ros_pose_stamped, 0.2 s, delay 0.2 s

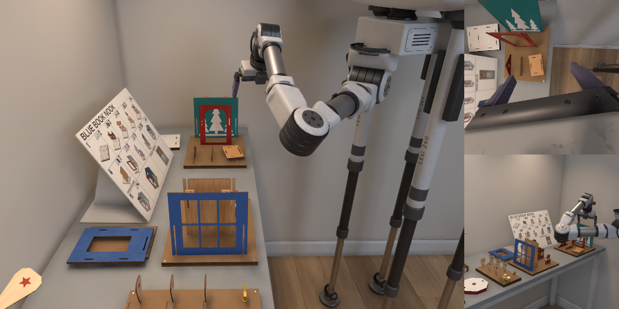R 520 -228 247, 4 -46 -89, -100 -1 -4, 110. Base. Camera 904 857 588, -25 -86 -45, -96 28 0
pose: {position: {x: 0.5205, y: -0.2275, z: 0.2475}, orientation: {x: 0.687, y: -0.687, z: 0.183, w: 0.154}}
gripper: {position: 0.1100}
base: {forward: 0.0000, left: 0.0000, turn_left: 0.000}

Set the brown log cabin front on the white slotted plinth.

pose: {position: {x: 0.5620, y: -0.1591, z: 0.2240}, orientation: {x: 0.778, y: -0.574, z: 0.212, w: 0.138}}
base: {forward: -0.0001, left: 0.0002, turn_left: 0.000}
